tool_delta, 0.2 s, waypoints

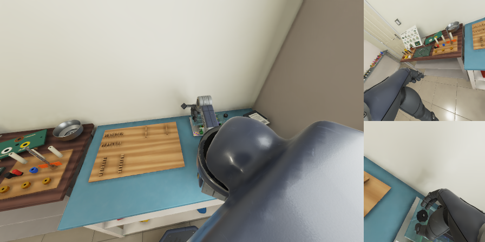R 86 602 657, 0 100 0, -12 0 99, 42, tips 15 18 124, 24 75 125, 6 75 125, -10 40 66, -22 39 60. L -497 319 -193, 0 100 0, 79 0 -62, 96, tips 15 12 123, 21 -106 124, 4 -106 125, -13 -107 122, -28 -104 102. Base. Head -52 44. Camera 693, 0 70 72, 100 0 0

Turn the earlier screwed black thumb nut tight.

R498499500500500500484t501515498i499494500m500494499r500501498l501501498 L500500500 B500500500
